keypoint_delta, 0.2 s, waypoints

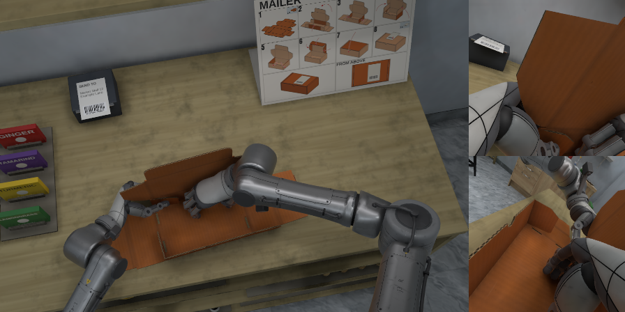R -59 1280 425, -1 100 2, -98 -1 -20, 66, tips 12 10 134, 24 91 135, 6 92 135, -11 94 131. L -184 1253 450, 86 47 22, 24 3 -97, 2, tips 16 -32 133, 25 -50 134, 6 -50 135, -11 -54 130. Base. Camera 1298, 0 91 41, 100 0 0

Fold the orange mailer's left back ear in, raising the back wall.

R502510500504500500496500498t500499500i500502500m500501501r500500500 L504508494496501513498498504t495472490i496514493m500513493r500500500 B500500500
